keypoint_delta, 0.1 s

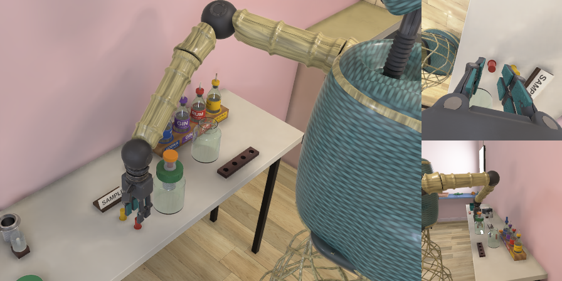R -131 1122 1006, 0 100 -1, -82 0 58, 37. Base. Camera 1197, 5 63 77, 100 -8 0

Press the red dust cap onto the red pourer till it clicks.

R499521501 B500500500
